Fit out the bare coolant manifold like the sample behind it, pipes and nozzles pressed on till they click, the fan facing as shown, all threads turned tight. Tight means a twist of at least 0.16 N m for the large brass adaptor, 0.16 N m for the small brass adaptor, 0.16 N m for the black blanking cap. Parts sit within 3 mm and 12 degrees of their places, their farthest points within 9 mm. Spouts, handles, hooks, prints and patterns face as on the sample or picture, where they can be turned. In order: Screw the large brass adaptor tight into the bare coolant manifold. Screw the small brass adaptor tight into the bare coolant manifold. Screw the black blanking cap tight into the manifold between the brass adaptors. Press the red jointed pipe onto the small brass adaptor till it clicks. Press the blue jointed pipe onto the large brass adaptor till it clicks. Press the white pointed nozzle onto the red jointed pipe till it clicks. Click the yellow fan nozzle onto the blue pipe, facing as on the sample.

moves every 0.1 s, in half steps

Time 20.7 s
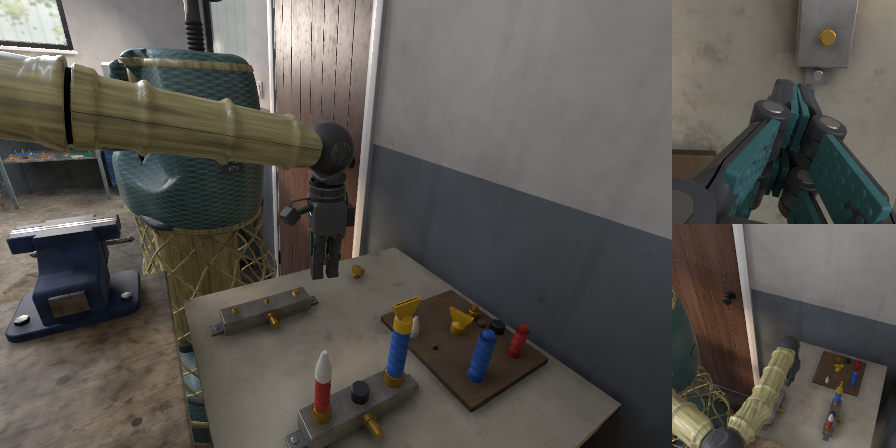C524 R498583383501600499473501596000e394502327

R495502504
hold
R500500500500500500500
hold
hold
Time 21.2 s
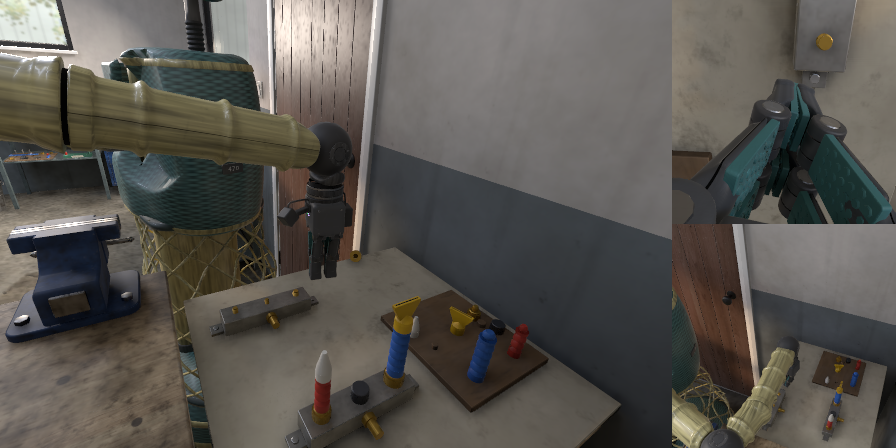C524 R498583383501600500473500596000e393503326

hold
hold
hold
R503480510500500500540
R509464524500502500540
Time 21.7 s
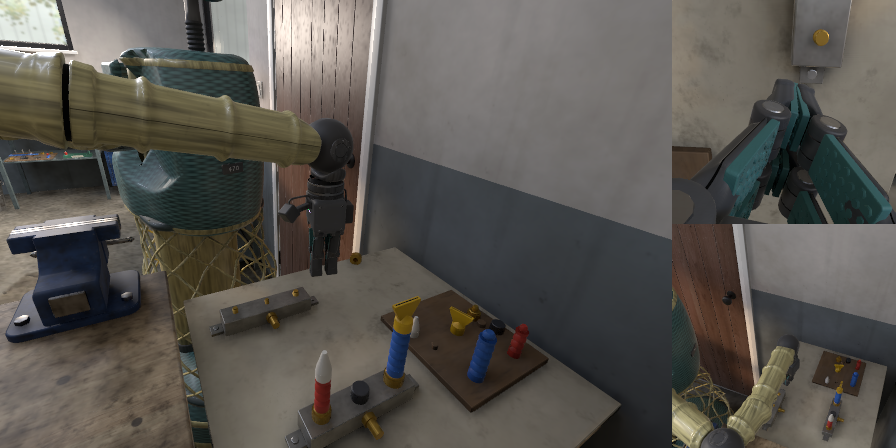C524 R498580384501600500473500596003e394502327

R519470549497514500540
R526490569496530501532
R531500576494550499500
R530502571492570499500
R526504567492578499500e578474535
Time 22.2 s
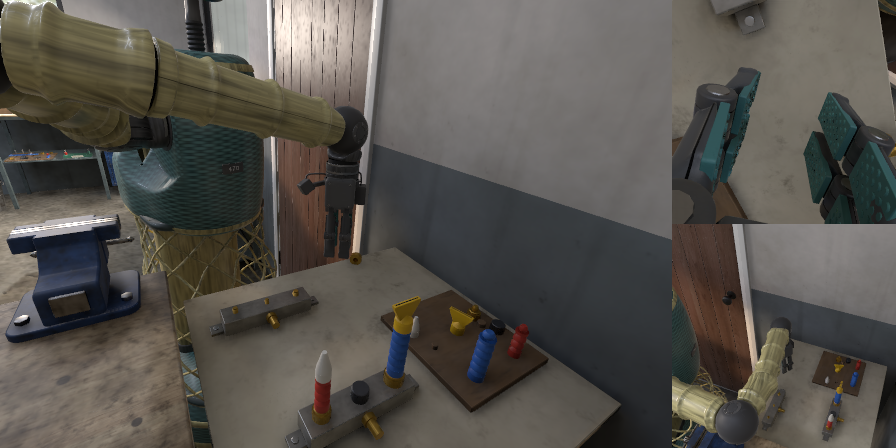C524 R506578402499600494518506598044e411493333

R522504562492582496500e572476537
R523506559489586493500e570470541
R523506556488586492500e569468547
R523508559488586492500e572472550
R523508559488586489500
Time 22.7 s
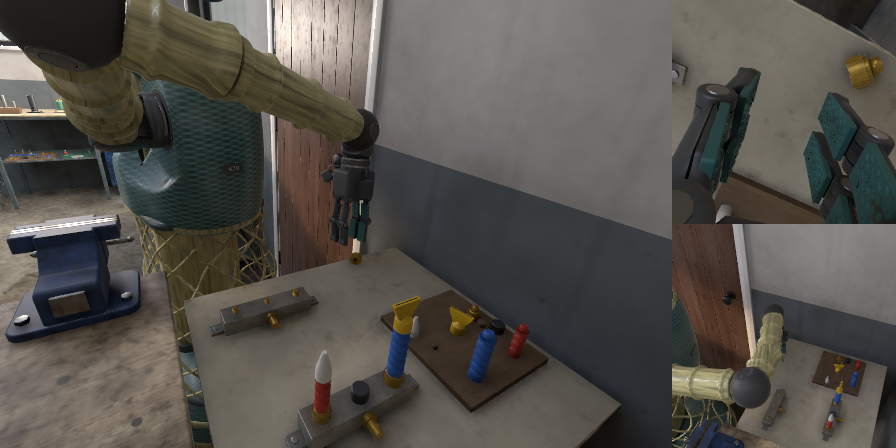C524 R512580418497599484584512554044e431486345

R524510561487586487500
R524512563487586485500
R526514567487580485500
R525518565489568486500
R522524555491546489500
